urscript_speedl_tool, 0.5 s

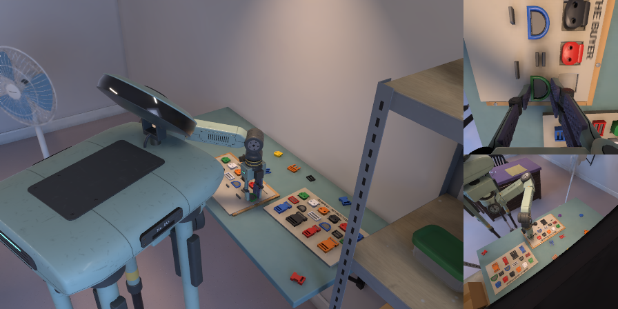R 83 1009 1238, 0 100 0, 85 0 53, 35. Base. Camera 1042, 0 55 83, 100 0 0

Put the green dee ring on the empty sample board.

speedl(in_tool([0.001, -0.001, 0.008, 0.01, 0.00, -0.01]), a=5)
rq_move(158)
set_base([0.000, 0.000, 0.000])
